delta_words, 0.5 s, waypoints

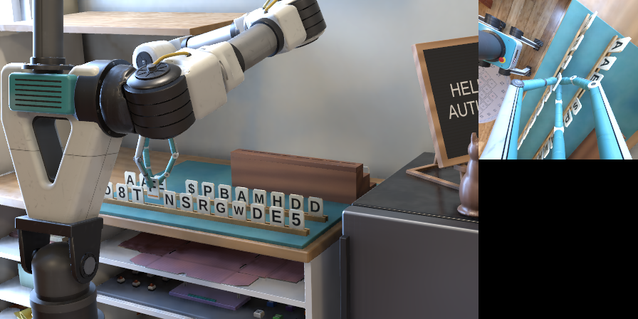R -226 538 1779, -9 99 6, 53 0 85, 0, tips 0 -9 198, 5 3 198, -3 3 199. Base. Camera 615, -1 27 96, 100 5 0

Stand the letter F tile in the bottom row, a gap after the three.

R right 70 up 84 near 8 tipaway 4 cw 37 tipright 2 open 13t500515494i481489491m518488490 B500500500
